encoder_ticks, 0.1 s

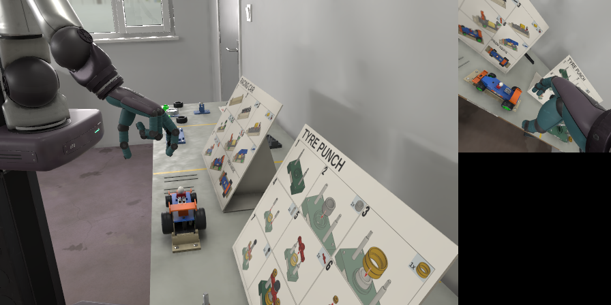R joints 42 3 7 136 -114 -28 68, 378 -118 211, 5 -13 -99, 95 32 1, 68, tips 15 5 124, 23 88 125, 6 88 126, -10 40 66, -21 39 60. Torso joints 713. Base. Camera 666 -820 482, -16 92 -35, 99 16 -3
2529,2076,2133,3591,746,1735,2816,68,15,5,124,23,88,125,6,88,126,-10,40,66,-21,39,60,713,0,0,2048

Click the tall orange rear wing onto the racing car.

done
